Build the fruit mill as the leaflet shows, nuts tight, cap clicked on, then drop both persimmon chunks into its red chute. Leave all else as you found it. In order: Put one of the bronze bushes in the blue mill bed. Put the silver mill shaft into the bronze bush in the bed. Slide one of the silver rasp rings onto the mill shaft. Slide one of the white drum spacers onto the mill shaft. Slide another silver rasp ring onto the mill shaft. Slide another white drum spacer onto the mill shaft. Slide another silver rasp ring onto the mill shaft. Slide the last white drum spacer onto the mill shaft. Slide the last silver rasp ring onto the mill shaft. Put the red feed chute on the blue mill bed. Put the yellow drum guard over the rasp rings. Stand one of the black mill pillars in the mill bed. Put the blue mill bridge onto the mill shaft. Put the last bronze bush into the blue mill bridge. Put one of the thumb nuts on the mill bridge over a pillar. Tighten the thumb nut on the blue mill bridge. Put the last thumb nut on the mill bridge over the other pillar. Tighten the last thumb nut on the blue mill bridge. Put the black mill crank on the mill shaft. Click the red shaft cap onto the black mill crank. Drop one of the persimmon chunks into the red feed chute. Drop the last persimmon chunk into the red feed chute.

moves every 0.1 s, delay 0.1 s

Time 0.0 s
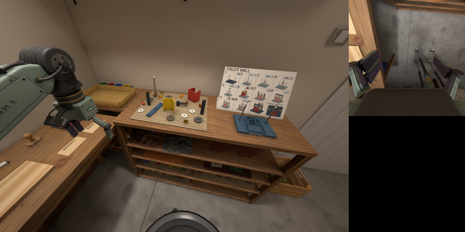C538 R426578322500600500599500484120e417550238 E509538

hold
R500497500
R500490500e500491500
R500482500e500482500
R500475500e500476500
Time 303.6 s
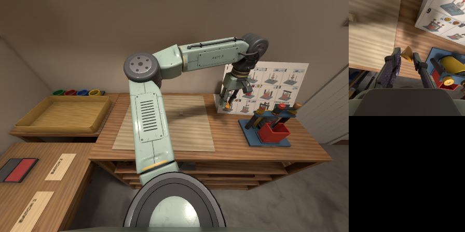C548 R565594354500600500597500523030e479544329 E500549

R547483472500491500500
R547484472500491500500e543494501
R546485472500491500500e544500501
R546487472500491499500e544498498
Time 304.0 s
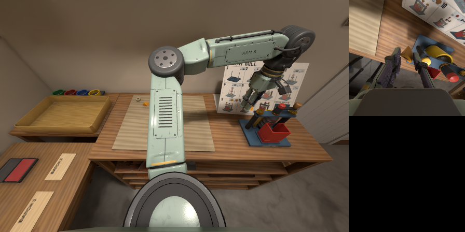C548 R585587342500600500593500536030e497540330 E500549

R547490472500491499500e545495493
R549494471500491499500e546494490
R544508474
R536522479
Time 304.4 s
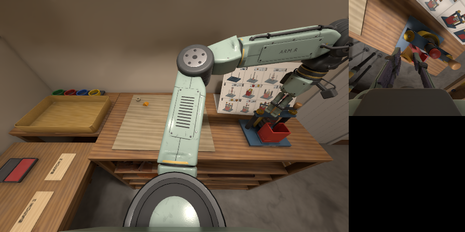C548 R605582331500600500587500548030e516539327 E500549

R521536488
R507541496e503517506
R500536500e497512506
R499524500e497510505
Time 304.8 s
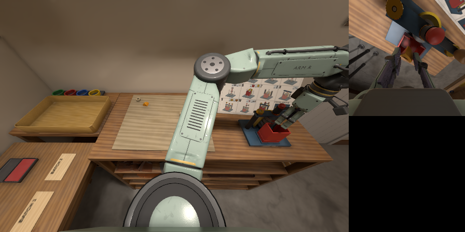C548 R615595324500600500587500550030e525544327 E500549

R500510500e499505503
R500503501500499500500
R500500501
R500500500500500500500
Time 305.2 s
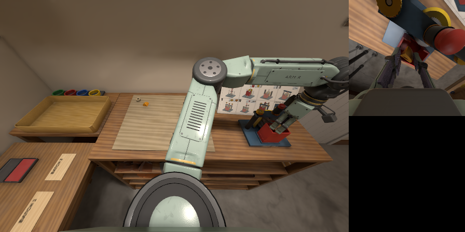C548 R615601325500600500587500550030e525547329 E500549

hold
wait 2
R499500500500500500514
hold
R500500500
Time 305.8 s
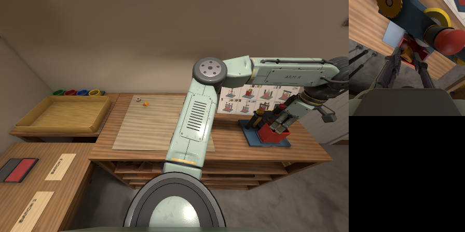C548 R615601325500600500587500550030e524547329 E500549

hold
hold
hold
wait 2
R499490500
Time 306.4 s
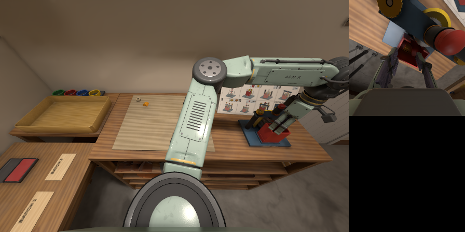C548 R615601325500600500587500550044e525547329 E500549

R496480502
R485472506
R473471511500499500500
R460476516500494500500e462485502
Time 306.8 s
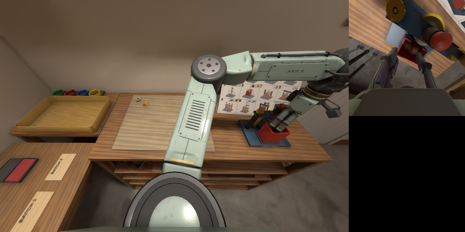C548 R612595326500600500587500550044e522544328 E500549

R453486518499489500500e455488502
R449494520499485501500e451491501
R448499522500483501500
R449503521500483501500
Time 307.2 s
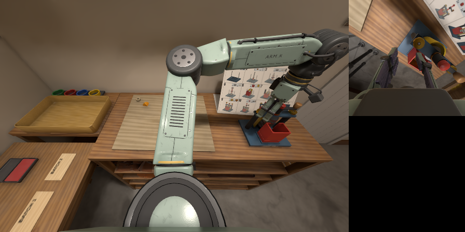C548 R594587333501600500579499561044e504539329 E500549

R449505520500483501503e453507499
R449506521499483500503
R449507521499484500500
R448507521500483501500
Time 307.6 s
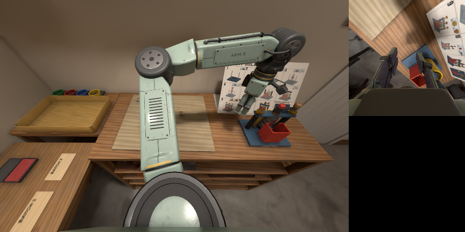C548 R573589342501600500562499579047e484541329 E500549

R449506520500483501500e458501487
R449506521500483501500e459501485
R448507521500483501500e461502483
R448507521500484501500e464504483
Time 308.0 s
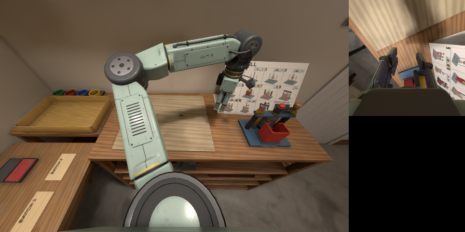C548 R551592350501600500541499591047e465543324 E500549

R449506520500484500500e467504482
R450506520500483500500e469505482
R448507520500483500500e472504481
R449506521500484501500e475503482
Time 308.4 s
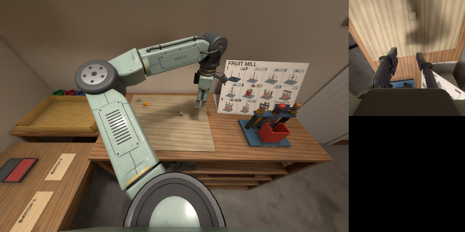C548 R529594359501600500518500598047e450544316 E500549

R448506521500483501500e477504483
R448506521500483501500e479505484
R448507521500483500500e481505484
R450506520500484500500e485504486
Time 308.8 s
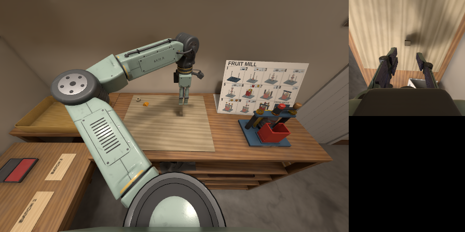C548 R508597368500600500493500600047e440547309 E500549

R448506521500483501503e487503487
R448507521500483501503e489505490
R449507521500483500500e490506491
R449508521500483500500e492506493
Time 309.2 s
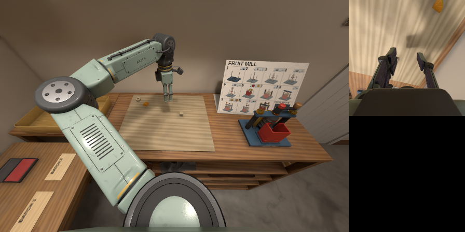C548 R487599377500600500470500595050e434548304 E500549

R450508520501484501500e494506496
R450511520501487501500e495508498
R453515519501490501500e497510501
R462523515e497513502
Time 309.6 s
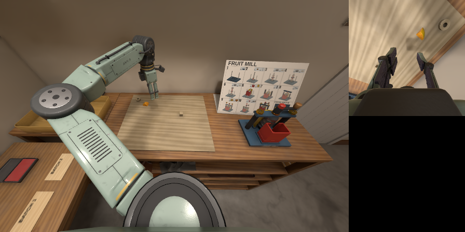C548 R466603385501600500449501586050e432552302 E500549

R476528510e497515503
R488527505e497512502
R497519502500500500500
R501510500
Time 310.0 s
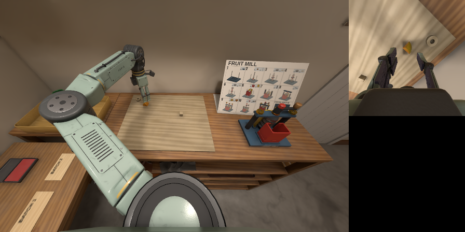C548 R454614390500600500445500584050e431557302 E500549

hold
hold
hold
hold
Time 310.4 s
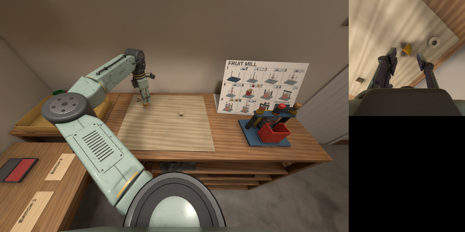C548 R454616390500600500445500583050e430559303 E500549

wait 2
R500501500501503500497
R500502500501505500493
R500504500500507500500
R500507500500508500500
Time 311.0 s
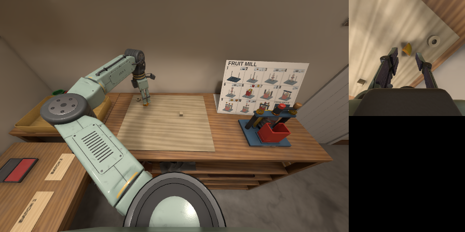C548 R454617390500600501449500586043e430559302 E500549

R500514500
R499520500500502500500
R500520500
R500514500500500500481
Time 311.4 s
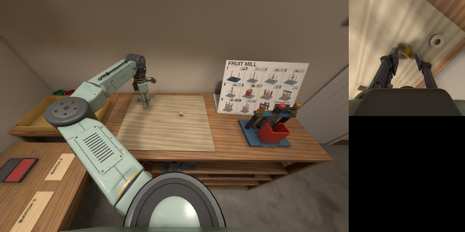C548 R454623390500600500455500589043e429562302 E500549

R500508500
R500504500
hold
hold
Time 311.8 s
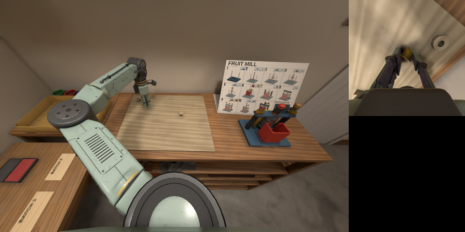C548 R454626390500600500455500589028e429564303 E500549

hold
R501491499
R503480498e502487500
R512469495e503480499
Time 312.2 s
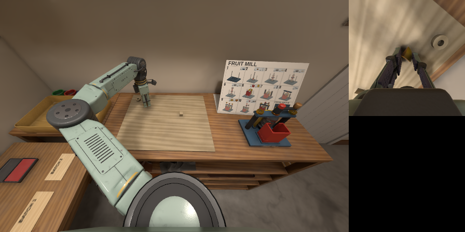C548 R454624389500600500454500589026e429564302 E500549

R523465491500501500500e504479499
R535467487500505500500e504482499
R542473484500509500500e505484500
R548478482500513500500e506487502
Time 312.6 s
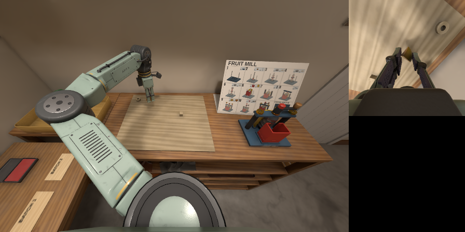C548 R465610385500600501459499591026e430556302 E500549

R550483481499515500500e508489505
R550488480499515500500e509491507
R552490480499515499500
R552491480499516499500
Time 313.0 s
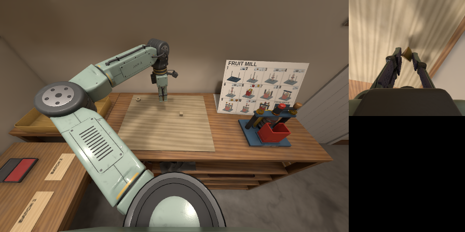C548 R486604377499600501478499598026e433551303 E500549

R550492481500516500500
R552492480500516500500e516494514
R551492480499515499500e519492515
R551492480499515499500e521492516
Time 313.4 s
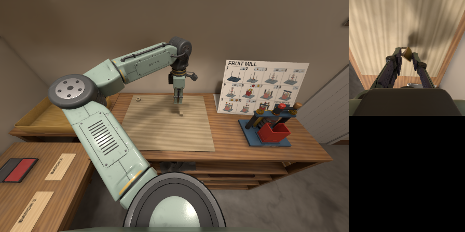C548 R507600369500600501501499600026e439549308 E500549

R551492480500515500500
R551492480500515500500
R552492480500516499500
R550492481500516499500e531495518
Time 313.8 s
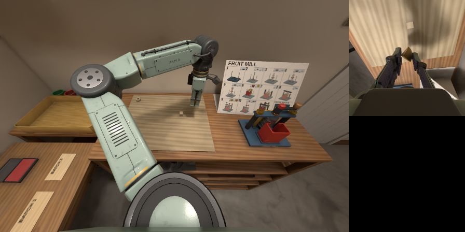C548 R528597360500600501523500597026e449546316 E500549

R551492480500516500500e534493517
R552491480500515500500e537493517
R552492480499515499500e538495516
R550492481499515499500
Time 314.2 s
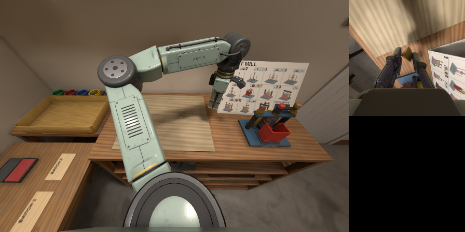C548 R550593352500600501544500590026e463544323 E500549

R550492480500515500500
R551492480500516500500
R551492481500516499500
R551493480500515499500e546497506
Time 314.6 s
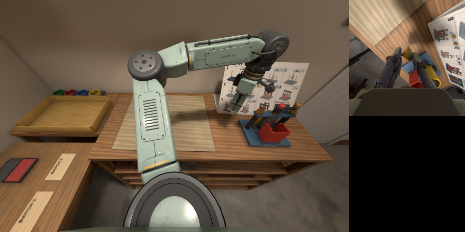C548 R571590344499600500563501577026e481542329 E500549

R551493480500515499500e547495502
R551493480500515499500
R552493480501516499500
R551495480501515500500
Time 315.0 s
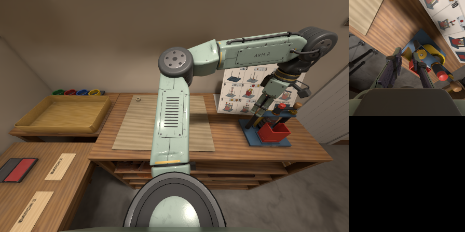C548 R592587335500600500579500562026e501541330 E500549

R552498479500515500500e552501492
R551505480500511499500e549504491
R546512483501506499500e543508491
R531526488e527513496
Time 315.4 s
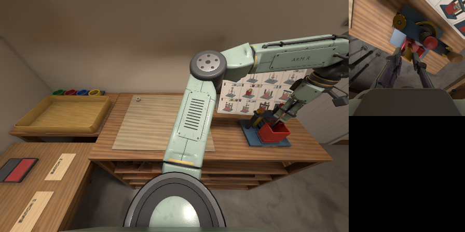C548 R614587327500600500589500546026e523542327 E500549

R513536495e508515503
R502532500e498514506
R500522501e497510505
R500510501
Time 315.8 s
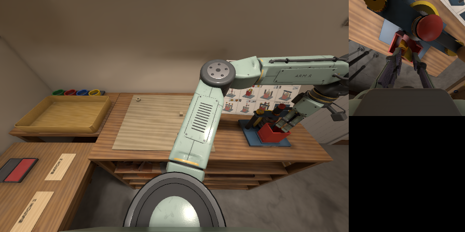C548 R620599324500600501589500545026e530548327 E500549

R499504500
hold
hold
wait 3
R500500500499500500514
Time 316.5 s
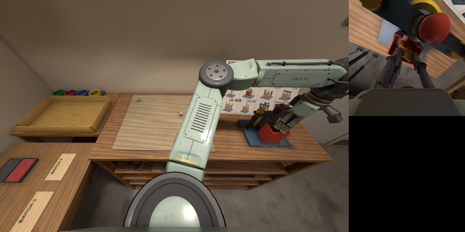C548 R620601325500600501589500546026e530549328 E500549

hold
hold
hold
hold
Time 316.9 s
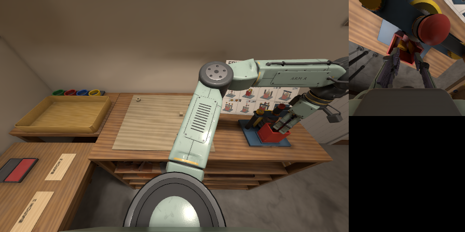C548 R620601325500600500589500546039e530550328 E500549

hold
hold
hold
hold
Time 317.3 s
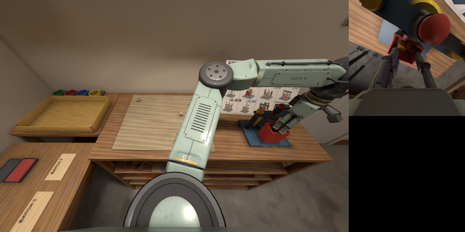C548 R620601325500600500589500546040e530550328 E500549

R500491499500500500503
R500480497500500500506
R500468493
R500461489500500500521e503479490
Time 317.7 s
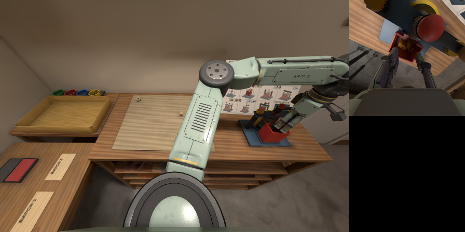C548 R620597324500600500589500546045e530548327 E500549

R500455482
R500455475500500500534
R501460471
R500468473500500501525
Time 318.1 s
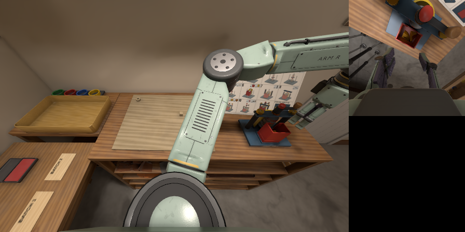C548 R620580317501600500589500545065e531539323 E500549

R500476478
R500485485500500500500e502489493
R500493493
hold
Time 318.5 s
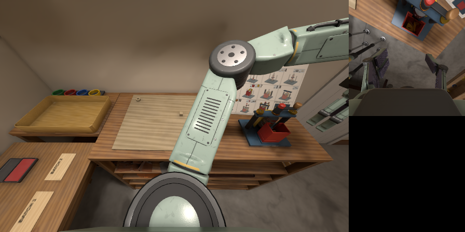C548 R620569308500600500589500546090e533533319 E500549

hold
hold
hold
hold
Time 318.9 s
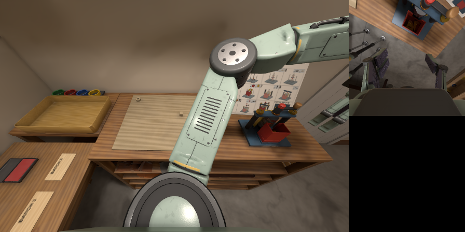C548 R620569307500600500589500546090e533533319 E500549

hold
hold
hold
hold
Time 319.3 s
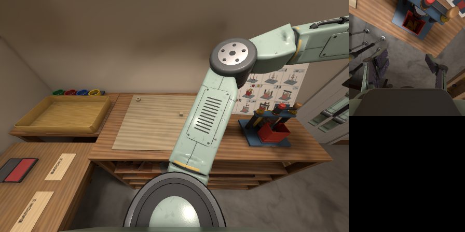C548 R620569307500600500589500546090e533533319 E500549

done
